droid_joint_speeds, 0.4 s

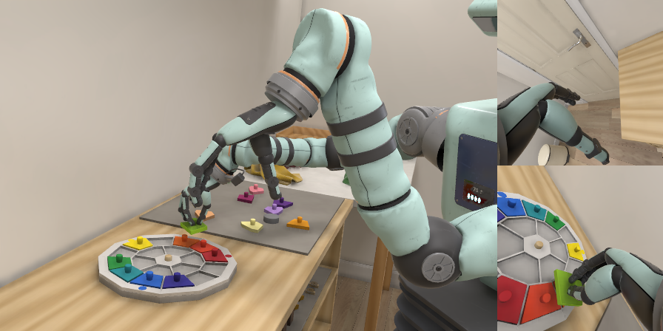R joints 9 69 1 104 70 -80 61, 473 -493 83, -2 1 -100, 94 -35 -2, 4, tips 13 30 104, 21 44 105, 5 49 105. L joints 78 -10 10 89 53 -161 80, 575 52 327, 0 0 -100, -100 0 0, 81, tips 13 10 103, 18 -89 104, 3 -89 105. Torso joints 236. Base. Camera 773 586 504, -36 -90 -24, -93 35 8

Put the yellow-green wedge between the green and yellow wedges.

[1.26, -0.60, -0.65, -1.01, -0.51, -0.87, 1.23, 1.00, 0.000, 0.000, 0.000, 0.000, 0.000, 0.000, 0.000, 0.000, 0.000, 0.01, -0.01, 0.02, 0.01, 0.00, -0.02, 0.00, 0.00, 0.000, 0.000, 0.000, 0.000, 0.000, 0.000, 0.000, 0.000, 0.000, -0.003, 0.000, 0.000, 0.000]
